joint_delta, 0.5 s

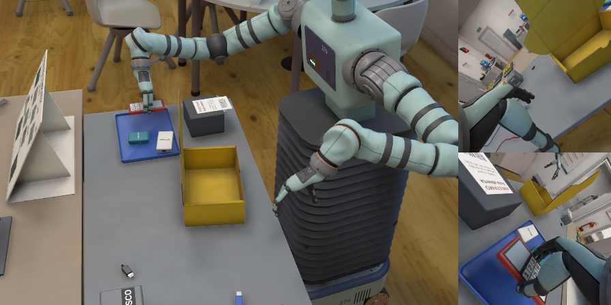R joints 53 34 -8 71 108 -114 -31, 590 -232 70, 12 -2 -99, 8 100 -1, 48, tips 13 8 105, 18 69 105, 4 69 105. L joints -22 76 35 131 92 -80 52, 373 419 143, 0 0 -100, -100 0 0, 81, tips 13 10 103, 18 -89 104, 3 -89 105. Torso joints 221. Base. Camera 835 1246 1025, -27 -74 -61, -94 34 0

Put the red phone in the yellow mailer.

R471512438768519502766486t501517498i500489499m500493499 L501500496499497502500500 T501 B500500500
